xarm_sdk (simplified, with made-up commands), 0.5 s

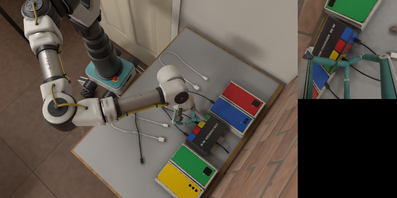R 704 -189 5, 48 -6 -88, -87 11 -48, 0, tips 0 0 163, 8 3 166, -8 3 166. Camera 717 -478 955, -24 28 -93, 85 52 -6
arm.set_servo_cartesian([704.2, -188.6, 5.5, -151.3, 0.0, -97.1])
arm.set_gripper_position(0)
arm.move_thumb(0.0, -0.2, 163.2)
arm.move_index(7.9, 3.0, 166.2)
arm.move_middle(-8.1, 2.7, 166.4)

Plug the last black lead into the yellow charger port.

arm.set_servo_cartesian([701.5, -189.0, 6.0, -151.5, 0.0, -97.2])
arm.set_gripper_position(20)
arm.move_thumb(0.0, -13.6, 166.3)
arm.move_index(11.9, 6.6, 166.3)
arm.move_middle(-11.1, 6.3, 166.5)
